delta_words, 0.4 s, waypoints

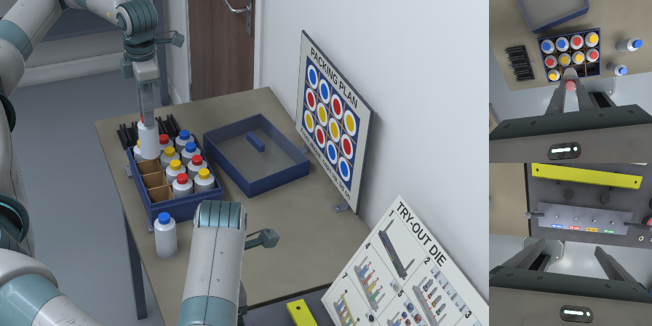R -29 1012 769, 0 100 0, 30 0 -95, 128. L -218 992 1368, 1 100 -1, 35 -1 -94, 25. Base. Camera 1228, 1 64 77, 100 -1 0

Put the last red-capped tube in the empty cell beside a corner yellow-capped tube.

R right 1 L left 9 down 59 away 13 tipaway 0 close 4 B500500500
